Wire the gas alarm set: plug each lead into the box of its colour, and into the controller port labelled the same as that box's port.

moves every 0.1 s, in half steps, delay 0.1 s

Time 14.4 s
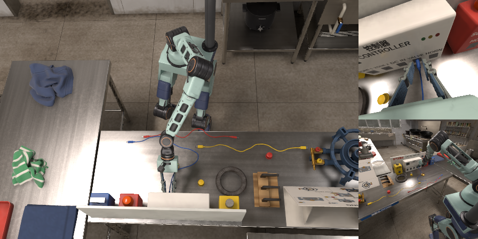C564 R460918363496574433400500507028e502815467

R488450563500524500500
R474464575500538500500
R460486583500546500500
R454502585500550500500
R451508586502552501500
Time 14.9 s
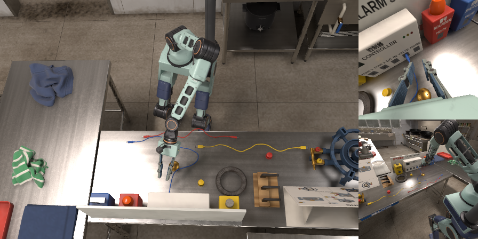C564 R454909382475573437407500537028e509801480

R451508586503552500500
R448508586501554498500
R451508586500554500500
R451510588502554501500
R451508586502552501500
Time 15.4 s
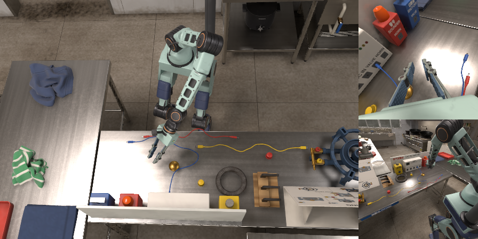C564 R440910406448573456436501577028e513797486

R449508584500552500500
R451508586500554500500
R453510582503552500500
R453520570503546500500
R457532548500536500500e468518466
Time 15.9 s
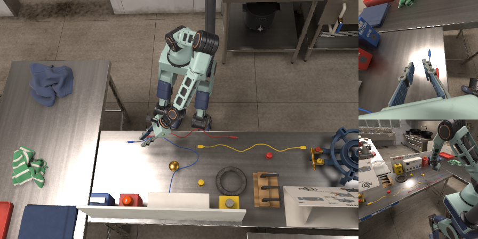C564 R427913429433573486480500598028e509795486

R463540530500528500500e464524461
R469538514502520501500
R482526504500510500500
R496512499500504500500
hold
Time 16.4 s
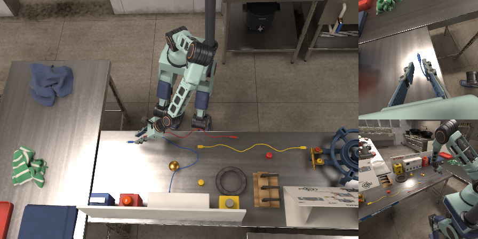C564 R419921435432573500500500600028e503801477

hold
hold
R482510501
R465520504
R456528505
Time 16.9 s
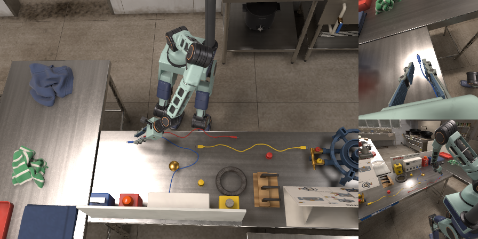C564 R417923435431573500500500600028e502803476

R458530503
R469528502
R482524501
R492522501
R496520502
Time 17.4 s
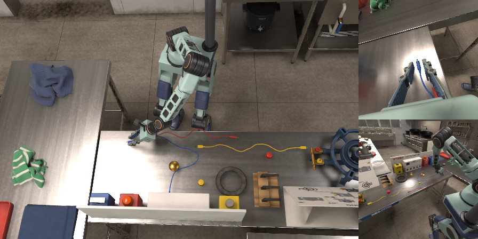C564 R408930436432573500500500600028e499810469

R498514499
R498514499500498497500
hold
hold
R501508498
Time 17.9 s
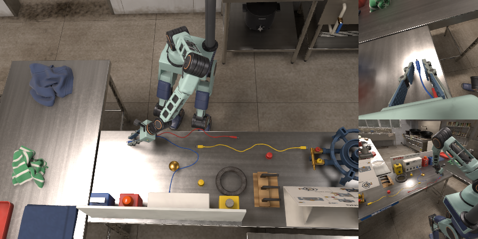C564 R408931436432573500500499600028e498811468

R501504498498498499490
R501502498498500499490
R501502498500500500473
hold
hold
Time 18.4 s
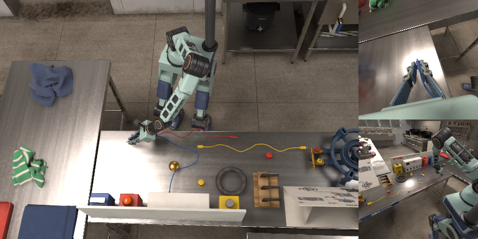C564 R408931436432573500500499600012e499810469

R500500500498500499500
hold
hold
R500480500500494500500
R500456500500488500500
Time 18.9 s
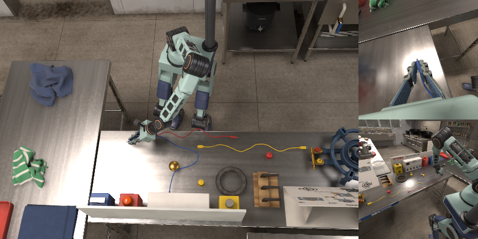C564 R408931436432573499499500600011e499810469

R498432493500480500500
R492420481502470501500
R482430464502462501500
R472452447499456502500
R466474432499452502500
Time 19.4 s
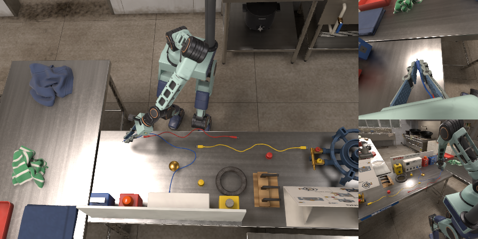C564 R406913430435573481472500596011e498797479

R465490424499450502500
R462498421499450502500e502556454
R463500420499450502500e483554452
R460500420499450502500e462550454
R462500421499450502500e444544458
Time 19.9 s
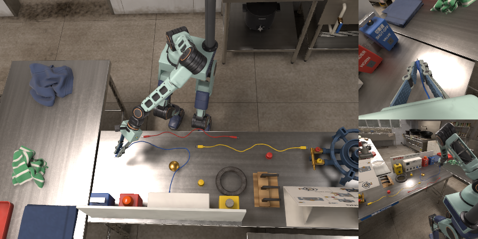C564 R396911409450573454432499574011e496805471

R462500421500450500500e429540464
R460500420500450500500e417540468
R460500420497448500500e408544473
R463502422497450500500e404548478
R470510430497456500500e410552483
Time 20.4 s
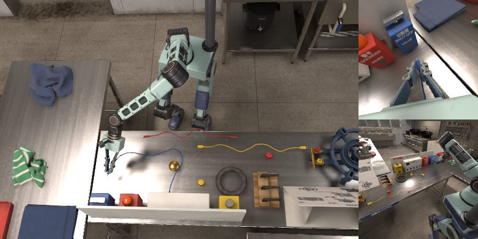C564 R385911388476574437406500535011e476816462

R478518439497464500500e422552487
R486526449497474500500e440552490
R491530458500480500500
R496532465500486500500
R499528472497490500500
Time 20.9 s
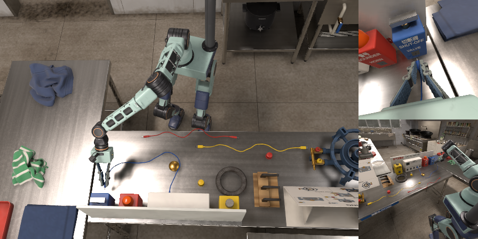C564 R381917373495574433400500507011e457830459

R500516483497494500500
R500506490
R500500493
hold
hold
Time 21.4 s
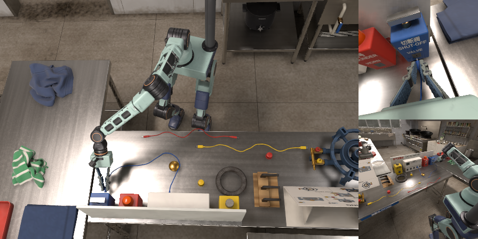C564 R381920369497573432400500504011e452835458

hold
R499502492500502500500
R499504484
R499504484
R500500487
R498498489
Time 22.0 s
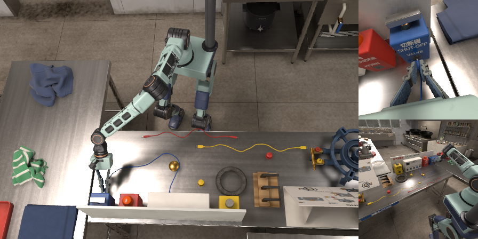C564 R381921367497573432400500505011e452837458

R500500490
R500500490
R500500490
hold
hold
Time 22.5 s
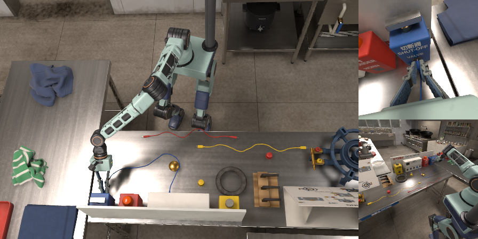C564 R380921365497573432400500505011e451838458

R501500486
R500500480
R499500474
R499498472
hold
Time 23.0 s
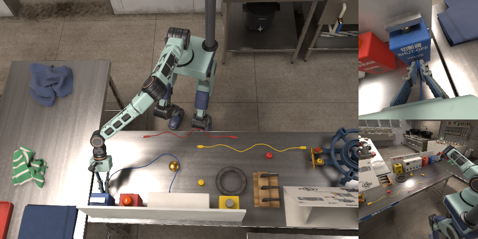C564 R380920364497574433400500504011e450839458

R500498480
hold
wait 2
R499498492
R502500501
R500500503
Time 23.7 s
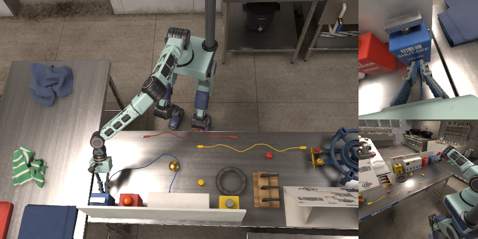C564 R380921363497574433400500504011e450839458

hold
hold
R500498503500500500515
hold
hold
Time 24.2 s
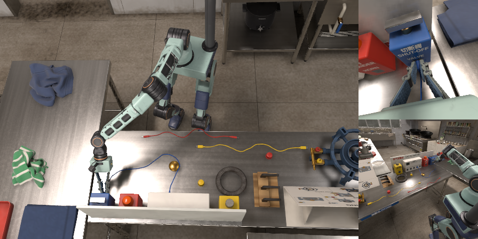C564 R380921364496573432400500505016e451838458

hold
hold
hold
R500484513500496500503e504490501
R504464528498492499505e508470506
R514448541496486499500e512452511
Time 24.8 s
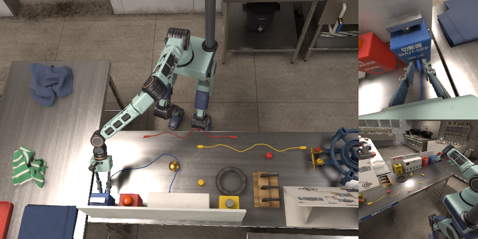C564 R380919365497573432400500504026e451837458

R531446548494482501500
R565460544493480500500
R599480534491480498500e550444510
R618496526490478497500e560454507
R623502522490478497500e554462508
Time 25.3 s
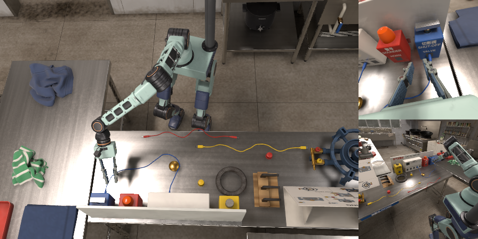C564 R394908376508568427401500488031e459822461

R625502524488480496500e552464511
R623502522488480496500e546470512
R626502522486480495500e544474511
R624502521486480495500e540480510
R626504522486478495500e540484510
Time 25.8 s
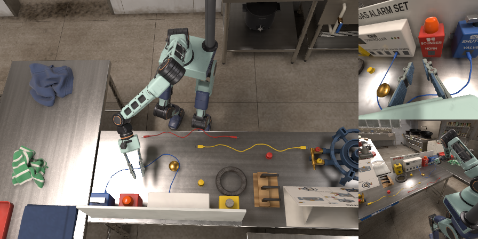C564 R427908383523559422404499471031e473812464

R623502522489478494500e537486510
R625502524492480494500e538488509
R625502524492480494500e540488510
R622504524492480497500e540492510
R619504522494480495500e539492512
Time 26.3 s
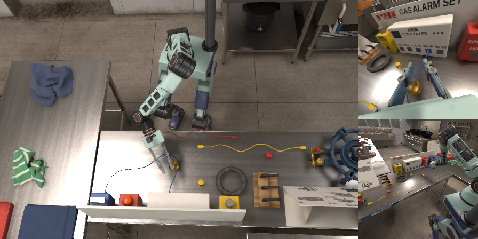C564 R462909390540549423411500454031e485808467

R619500522495480496500e542492514
R622502524498480499500e547490518
R624502525501480498500e547488520
R622502524503480500500e546488525
R622504524503480502500e547486528
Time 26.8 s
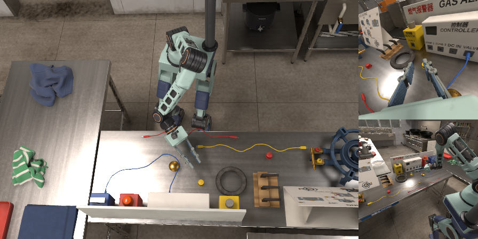C564 R495910396555546430421500438031e498805472

R625502524505480504500e547484530
R622502524506480505500e546484535
R619502524507480508500e544484538
R622504524507480508500e544486538
R619502524508482509500e540486537
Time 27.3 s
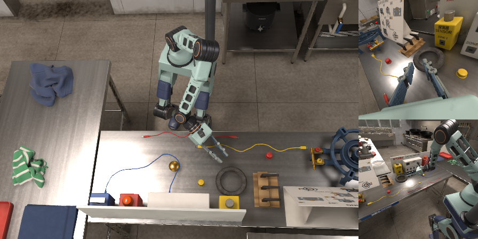C564 R529911403565551444434500425031e511800481

R621504526509482512500e537488538
R622502527507482510500e538492536
R619502524507482510500e534498531
R621502526508480513500e534502528
R621502526506480512500e535506524
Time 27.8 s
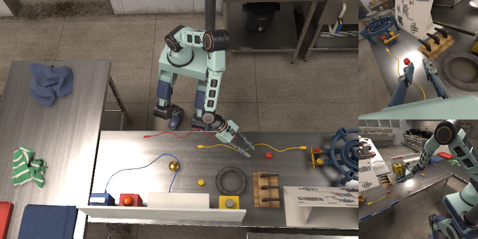C564 R562911410568561459449500414031e521798491

R619502524504482511500e534514518
R621502526504482511500e536520515
R620504527506480509500e539526512
R616504525504480508500e541534508
R613508522502482507500e541542506
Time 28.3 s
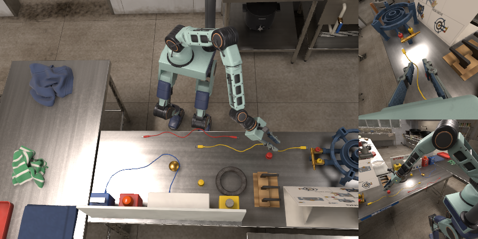C564 R595912417566571475465500406031e531802496

R592518517500484503500e535546496
R572528511500484500500e530550487
R549536502500486500500
R533536500500488500500
R518522499498492499500
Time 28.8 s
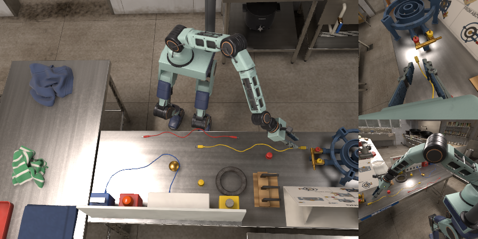C564 R618918420566574487481500402031e541816494

R507508498
hold
R498502499
hold
hold
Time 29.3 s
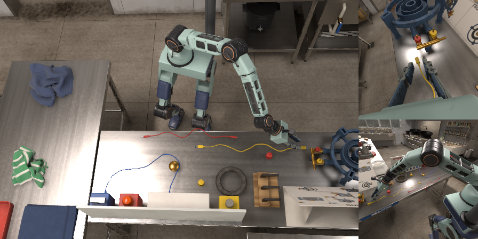C564 R621921420567573489484499401031e541819492

R513512500500494500500
R527524500500488500500
R533532500502488501500
R530530500500488500500
R521526498
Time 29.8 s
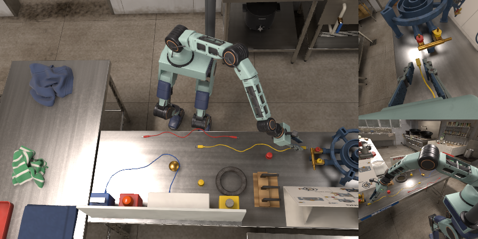C564 R625926420567574494491500400031e543826490

R513524500501498498500
R508520499
R504520498
hold
R500508500
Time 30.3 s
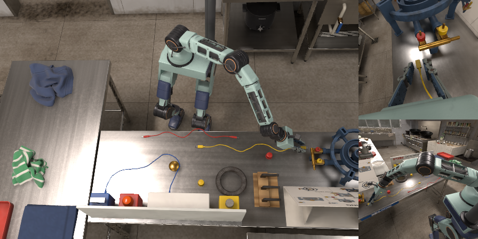C564 R629932420568573496494500400031e544834487

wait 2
R502506501
R503502500499500502490
R503502500499500502490
R503502500500500500472
hold
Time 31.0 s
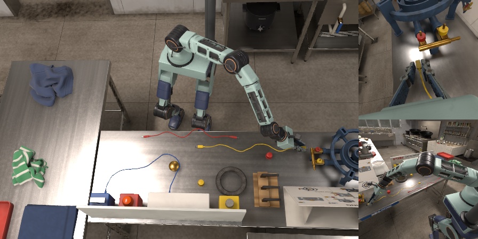C564 R629932420568573496494500400019e544834487

hold
hold
hold
hold
R500478500500506500500
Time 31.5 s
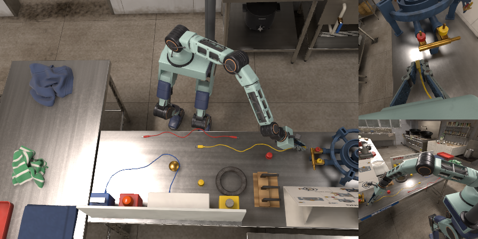C564 R629932420568573496494500400014e544834487

R497454498500512500500e504458528
R489428494500520500500
R475422486500528500500
R444430471500538500500
R416452459502544501500
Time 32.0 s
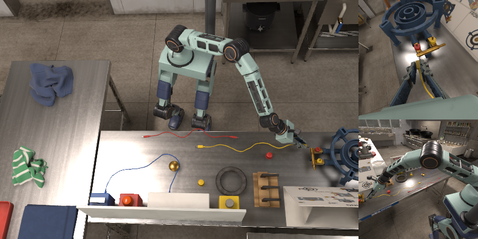C564 R625916417567573483476500403014e543821494

R400476450502544501500e480448523
R392492444500544500500e483464512
R389500444500542500500
R388502443500542503500
R386500442500544503500
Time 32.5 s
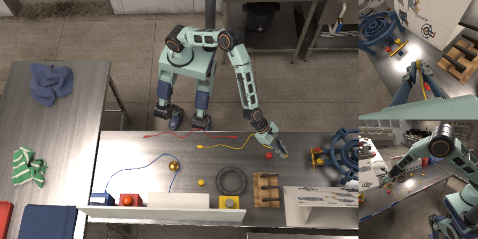C564 R597911403554573458439500421014e537807498

R386500445500544500500e488488499
R390500447500542500500e492494497
R388500446502544501500e489496492
R389500444500542500500
R386500445499544502500
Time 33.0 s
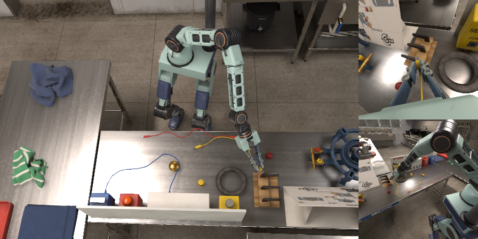C564 R566911388533573440412500452014e533804497

R388500446499542502500
R392500447500542500500
R412508454502536501500
R432510457500530500500e414492438
R456514459500522500500
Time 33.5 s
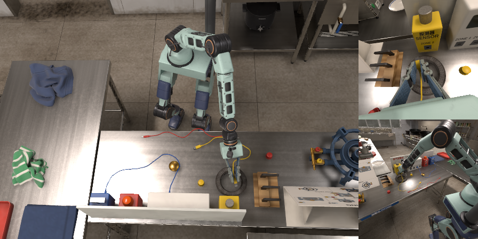C564 R538912374508573432401500487014e522802487

R469524462500520500500
R482530467500516500500
R494530471500512500500
R497522478500508500500
R500510487
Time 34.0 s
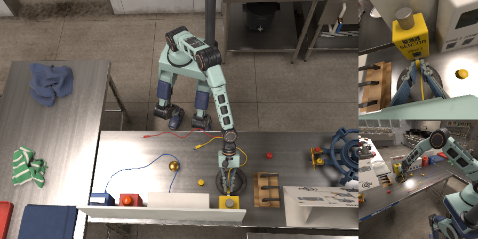C564 R532919365497574432400500503014e512809475

R500500493
R501500496
hold
hold
hold
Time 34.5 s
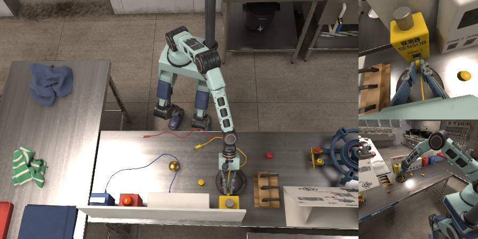C564 R532920363497573432400500504014e511811473

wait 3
R498502499
R498502493
R497502490
R500500490
R500498490
R500500493
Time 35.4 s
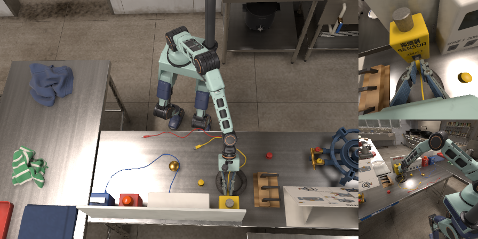C564 R532920362497573432400500504014e510812472

R498500493498500499500
R499500494
hold
hold
R499498492
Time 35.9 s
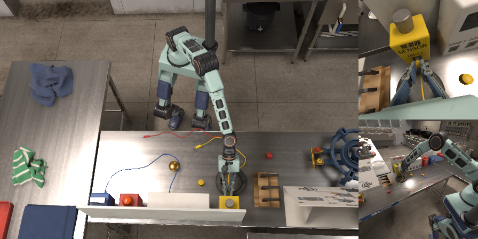C564 R532920361497573432400500504014e509812471

R498498486
R499498482
R499498482
R498496476
R498496473
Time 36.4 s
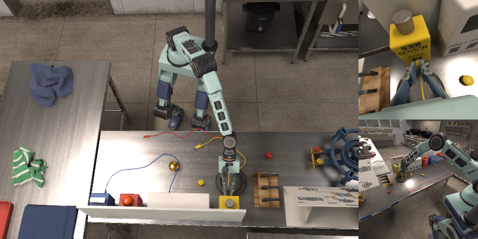C564 R532920360497574433400500504014e507814470

hold
hold
hold
R499496494
R499498502
